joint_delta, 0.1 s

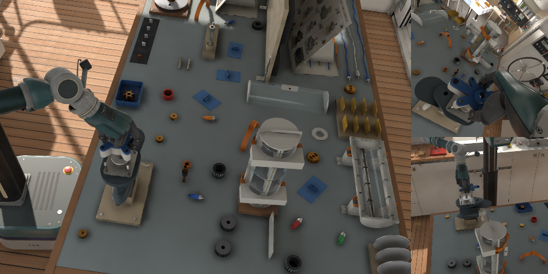R joints 117 91 -123 121 -120 57 -133, 468 -364 280, 0 -1 -100, 99 -12 0, 52, tips 15 13 124, 24 80 126, 6 80 125, -10 42 56, -22 42 51. Torso joints 830. Camera 596 -1042 1163, 9 62 -78, 100 -3 9

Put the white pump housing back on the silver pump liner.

R499511501498504485494485t502532493i498484498m500484495r500500500l500500500
